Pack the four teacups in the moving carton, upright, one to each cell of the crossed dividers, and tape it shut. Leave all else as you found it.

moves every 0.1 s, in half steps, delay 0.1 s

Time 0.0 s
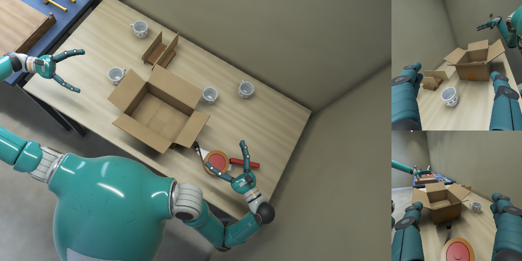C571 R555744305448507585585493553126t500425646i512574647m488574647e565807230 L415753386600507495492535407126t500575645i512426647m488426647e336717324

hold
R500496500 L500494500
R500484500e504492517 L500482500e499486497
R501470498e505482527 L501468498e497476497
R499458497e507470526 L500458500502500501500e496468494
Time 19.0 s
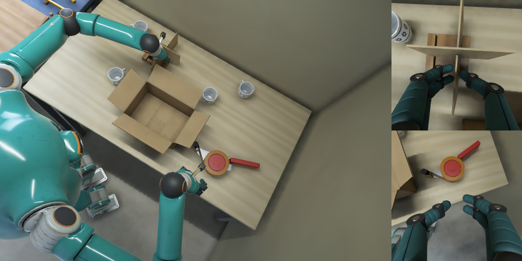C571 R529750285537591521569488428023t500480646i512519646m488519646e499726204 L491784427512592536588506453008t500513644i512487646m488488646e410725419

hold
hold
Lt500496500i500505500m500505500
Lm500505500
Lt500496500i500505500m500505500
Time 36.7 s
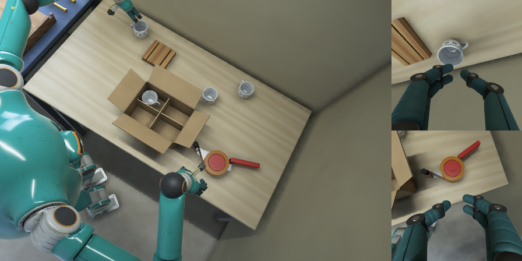C571 R529750285537591521569488428023t500480646i512519646m488519646e499727204 L461774474532593520440503580013t500516646i512485646m488486646e375714429

L500504504
L500502500500500500500
hold
hold
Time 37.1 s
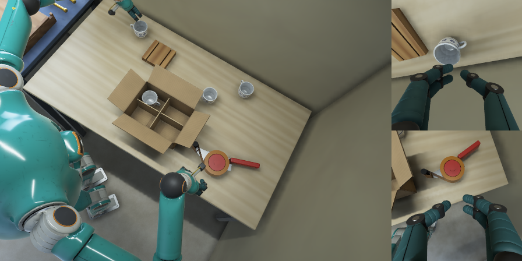C571 R529750285537591521569488428023t500480646i512519646m488519646e499727204 L461775476532592521436505577013t500516646i512485646m488486646e375714429

L500500500
L500504500t500503500i500497500m500497500
L501522503
L500542504
L500552504498500499500
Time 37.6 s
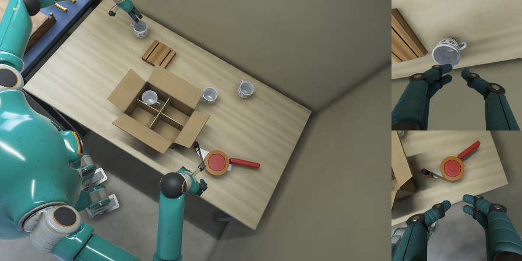C571 R529750285537591521569488428023t500480646i512519646m488519646e499726204 L461779476532593521436505577017t500518646i512483646m488483646e376715429

L501552503
L499546502
L500536500
L500520500
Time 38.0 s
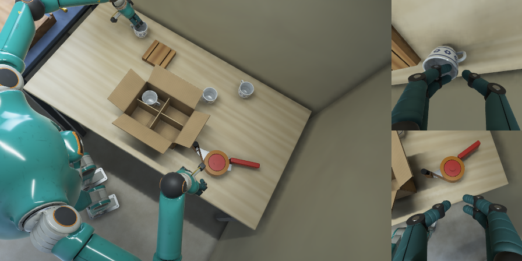C571 R529750285537591521569488428023t500480646i512519646m488519646e499727204 L461789476532593520436506577019t500518646i512483646m488483646e377720429

hold
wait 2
Lt500494500i500505500m500504500
hold
Lt500494500m500504500
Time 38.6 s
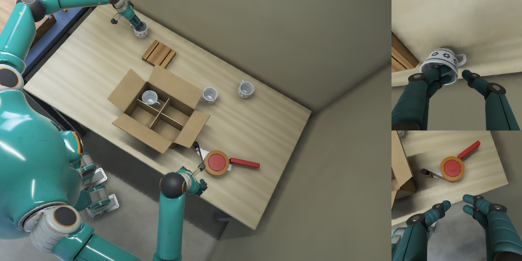C571 R529750285537591521569488428023t500480646i512519646m488519646e499727204 L461791476532593520436506577018t500518646i512483647m488483646e378722429

Lt500494500i500505500m500504500
Lt500494500i500505500m500504500
Lt500494500i500505500m500504500
Lt500499499i500502500m500499500
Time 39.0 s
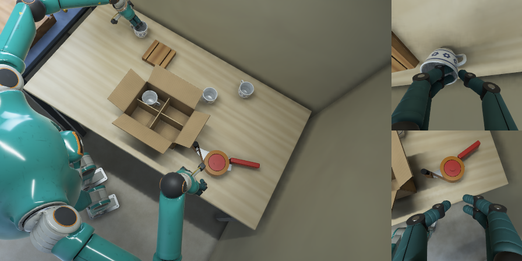C571 R529750285537591521569488428023t500480646i512519646m488519646e499727204 L461791476532593520436506577005t500510646i512489647m488488647e378722429

Lt500490495i500508497m500507497
Lt500480489i500515493m500515493
Lt500473484i500521489m500521490
L501488498
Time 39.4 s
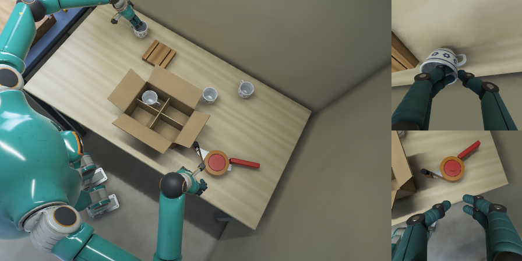C571 R529750285537591521569488428023t500480646i512519646m488519646e499727204 L461791476532593520436506577001t500508645i512490647m488489646e378722429

L500466494501504503500i500521489m500520490
L504442478502518505500
L508424452501538509500m500521490
L512414430501554513500
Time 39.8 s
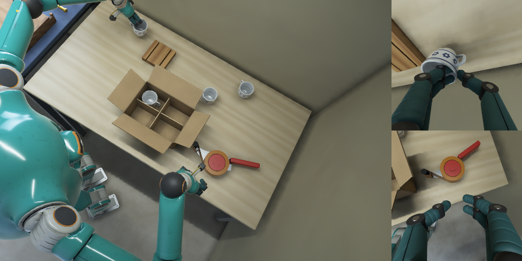C571 R529750285537591520569488428023t500480646i512519646m488519646e499727204 L461782473531593518444503583000t500507645i512490647m488489646e376718429

L514410418503564516500
L514408413502568518500e515458499
L514408413502568518500e524460498
L514412411500568517500
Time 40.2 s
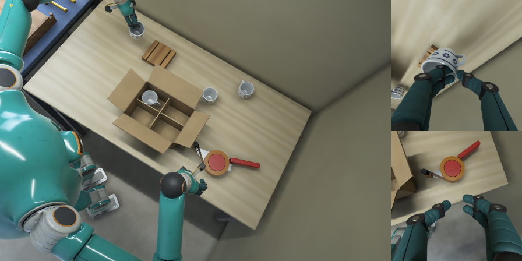C571 R529750285537591520569488428023t500480646i512519646m488519646e499726204 L464762454525597506489497599000t500507645i512490647m488489646e377709429

L514424405499568515500
L517434399498568512500
L517452393498568512500
L519468387495568509500
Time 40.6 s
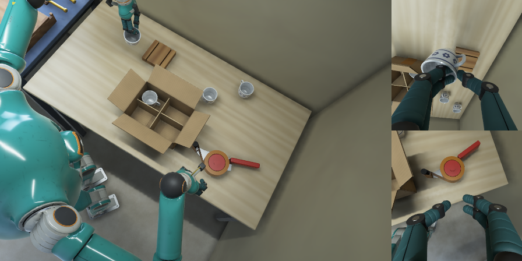C571 R529750285537591520569488428023t500480646i512519646m488519646e500727204 L467746433515599495540499591000t500507645i512490647m488489646e384704428

L521484382492568505500
L521498377490568505500
L519508377489568502500
L518516379487568500500
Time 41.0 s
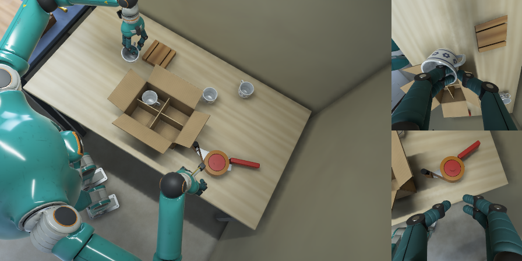C571 R529750285537591520569488428023t500480646i512519646m488519646e500727204 L471743406505599484581506558000t500507645i512490647m488489646e395705426

L520524379485566499500
L520532379484566498500
L521538382482566496500
L518540389481562493500
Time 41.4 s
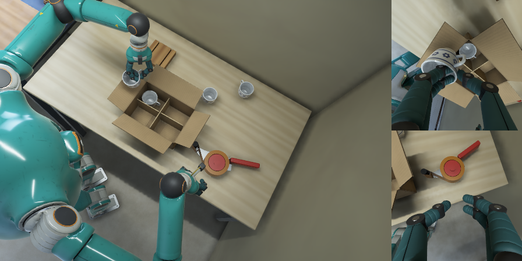C571 R529750285537591520569488428023t500480646i512519646m488519646e500727204 L476749379495596473599508510000t500507645i512490647m488489646e409711421

L516536401483554494500
L512528423486544497500
L508518450490528498500
L504510472494516498500t500476486i500522488
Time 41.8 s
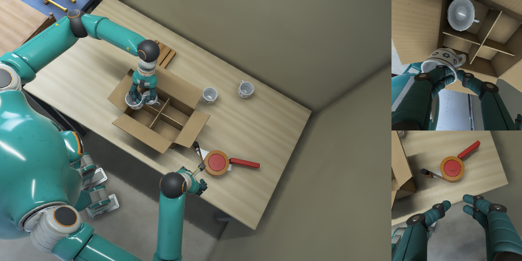C571 R529750285537591520569488428023t500480646i512519646m488519646e500727204 L479756358486593466596504471000t500507645i512490647m488489646e421719414

L502506488
L501502496500502500500
hold
hold
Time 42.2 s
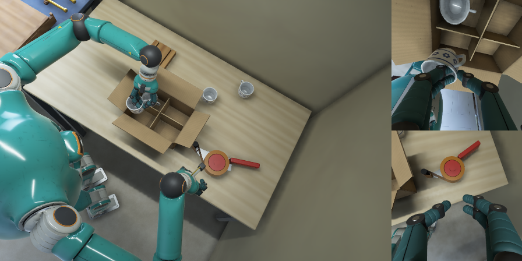C571 R529750285537591521569488428023t500480646i512519646m488519646e500727204 L479758356485593466594503466000t500507645i512490646m488489646e424720412

L500518500
L500538500498500499500
L500552500
L500558500
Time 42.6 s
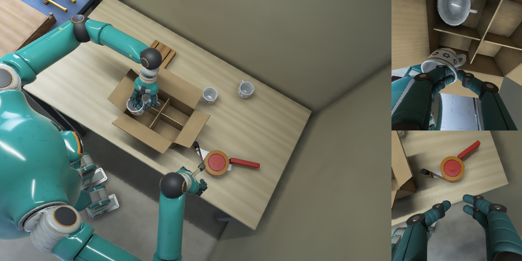C571 R529750285537591521569488428023t500480646i512519646m488519646e500727204 L479763356485592465594502466000t500507645i512490646m488489646e423723412

L500562500
L500564500
L502564501
L500562500
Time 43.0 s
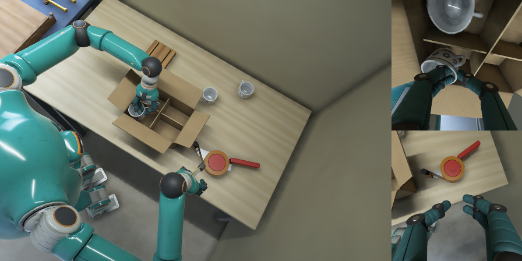C571 R529750285537591521569488428023t500480646i512519646m488519646e500727204 L479777356485592465594502466000t500507645i512490646m488489646e421730411

L500550500
L500536500
L500526500
L500520500
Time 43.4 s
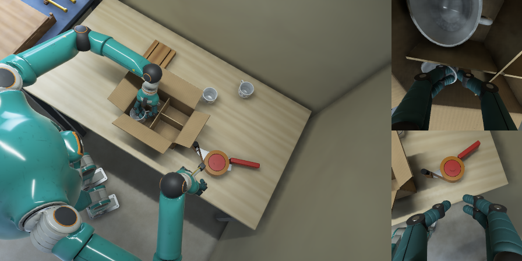C571 R529750285537591521569488428023t500480646i512519646m488519646e500727204 L479788356485592465594502466000t500507645i512490646m488489646e420735410

L500512500
hold
L497504501
hold
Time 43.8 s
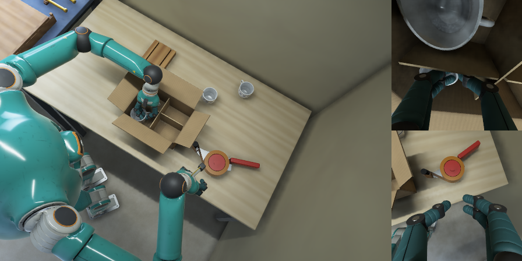C571 R529750285537591521569488428023t500480646i512519646m488519646e500727204 L479789356485592465594502466000t500508645i512491646m488490646e421736409

R503500499 Lt500481490i500517492m500515494
R512500496500504500500 Lt500493497i500506498m500505498
R523500490500506500500 L495502502t500501500i500499500m500499500
R536500484499510502500 L495500502t500502500i500498500m500498500
R546502479501514503500 L495496502t500502500i500496500m500496500
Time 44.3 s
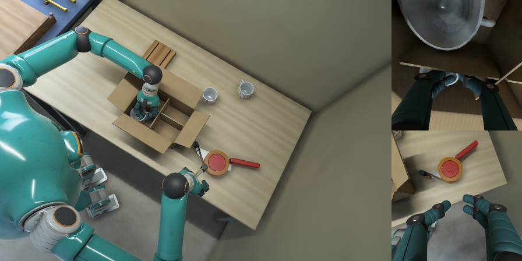C571 R532750284537591520567488427023t500480646i512519646m488519646e499726203 L479789356485592465594502466003t500510646i512490646m488490646e420736410

R556506476501518503500 L497478501t500503499i500496500m500496500
R566510473501520503500 L499454502
R571518471502522501500 L499430504501502498500i500499500m500501500
R570528469502522501500 L495412509504506495500t500502500m500501500
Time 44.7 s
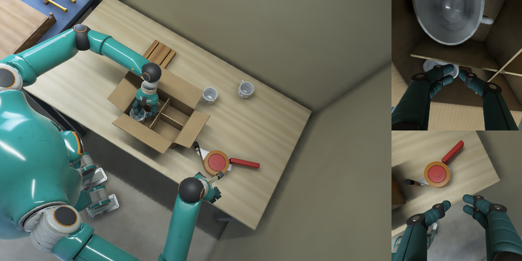C571 R544752279537592516558491419023t500480646i512519646m488519646e499726203 L478784356485593465594502466010t500513645i512486646m488486646e420734411

R567536470499522502500 L488400527512514485500t500502500
R564542471499522502500 L480396548521524474500m500499500
R564544473502522501500 L474396563525530469500m500499501
R562546472502524501500 L471404572528534466500
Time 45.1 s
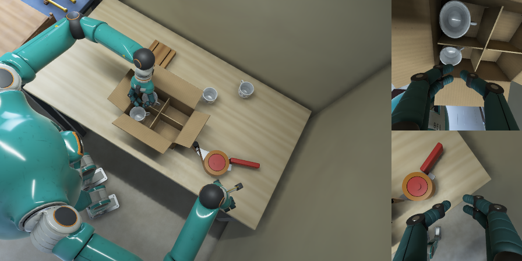C571 R559759272537592510543492410023t500480646i512519646m488519646e500728205 L476763362493597475590495456012t500515645i512486646m488487646e417721416

R562542472501524498500 L468426586532536467500i500499500
R564540473501522498500 L463448599534536468500e409450538
R559536473500520500500 L459474609534534472500
R553532477500518500500 L458496610535532475500
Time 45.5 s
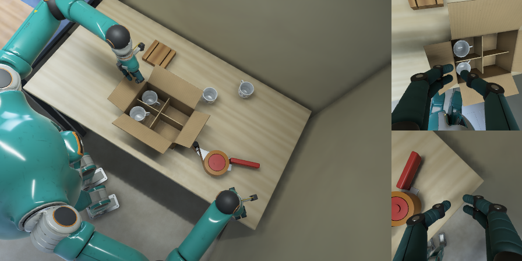C571 R574769266538593505527494404023t500480646i512519646m488519646e501731209 L469746382515599497572487432013t500515645i512486646m488486647e401708425

R546526481501516498500 L463516599534530479500
R536520484501512498500 L469526582530526482500
R526514488501508498500 L478526558522518487500
R518510492500506500500 L487520536514512492500
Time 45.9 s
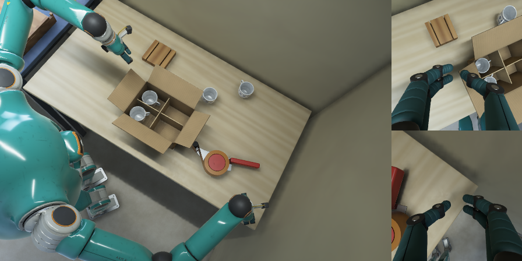C571 R584775262538593501515495401023t500480646i512519646m488519646e504733215 L462748404533593516553496415013t500515645i512485647m488486647e376705429

R510506495 L494512517508506497500
hold
L500502500
hold
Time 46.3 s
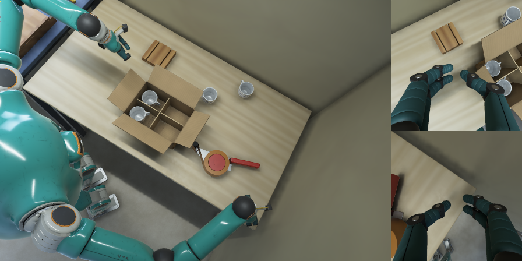C571 R586776261538593500513495401023t500480646i512519646m488519646e504733217 L460750409538590520548500412013t500515645i512485647m488486647e370704429

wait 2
B500499503
B502496510
B503492521
B505488533
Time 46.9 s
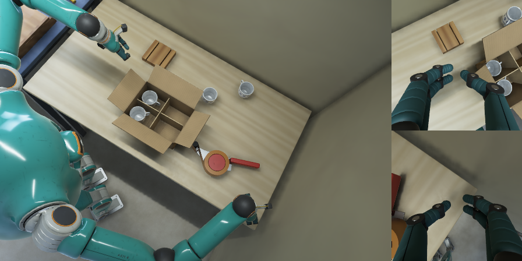C571 R587776263538593500514495401023t500480646i512519646m488519646e506733217 L459751410537590521549500413013t500515645i512485647m488486647e369704428

L503500499 B507484543
B508481552
B509479559
B510476566
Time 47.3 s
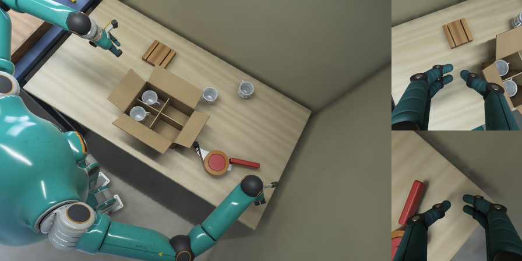C571 R595776284537593505526495404023t500480646i512519646m488519646e519733228 L449751413534590525560500420013t500515645i512485647m488486647e357704420

B512474572
B513473575
B513473577
B512473577
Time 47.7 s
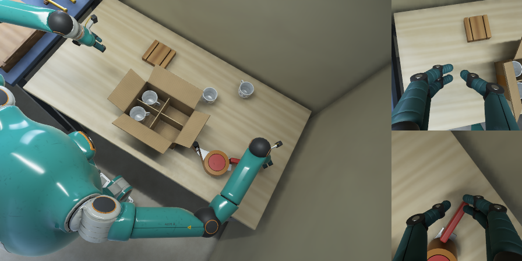C571 R601776321535593513546495412023t500480646i512519646m488519646e540733251 L431750416528590532576500435013t500515645i512485647m488486647e340704403

B512474575
B512474572
B511476567
B509478561
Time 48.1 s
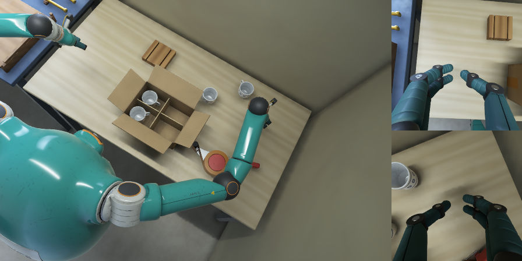C571 R599776362531593521566495425023t500480646i512519646m488519646e555733280 L411750415520590538589500454013t500515645i512485647m488486647e325704382

B508481554
B507484545
B505487535
B504491524
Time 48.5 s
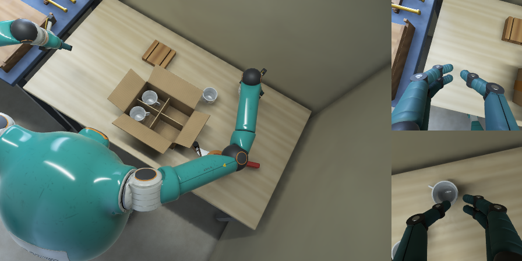C571 R591776391527593526577495437023t500480646i512519646m488519646e562733303 L397750412513590541595500470013t500515645i512485647m488486647e318704364

B502495513
hold
hold
hold
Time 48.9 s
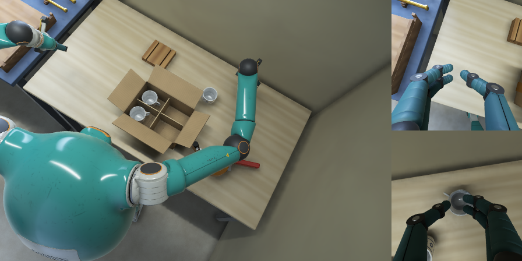C571 R588776399526593527580495441023t500480646i512519646m488519646e563733309 L393751410511591541597500474013t500515645i512485647m488486647e317704359

hold
hold
R492516505500498500500t500502499i500499500m500499500
R482532508500496500500t500507498i500496499m500496499
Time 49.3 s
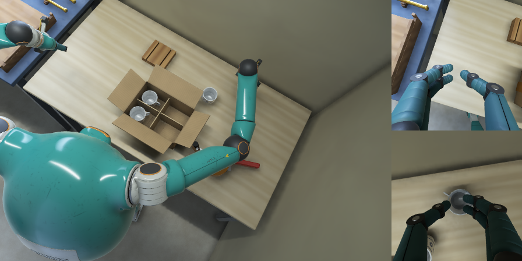C571 R588776399526593527580495441023t500480646i512519646m488519646e563733309 L393751410511591541597500474013t500515645i512485647m488486647e317704359

R480546507500494500500t500503499i500499500m500499500
R485550507t500507498i500495499m500495499
R492546503500498500500t500497501i500500501m500500501
R497532501
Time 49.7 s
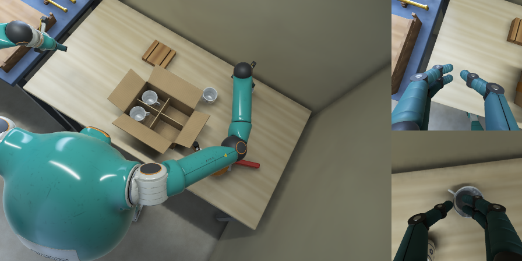C571 R584785401525593528582495443016t500485644i512517646m488517646e562737309 L393751410511591541597500474013t500515645i512485647m488486647e317704359

R500516500
hold
hold
hold
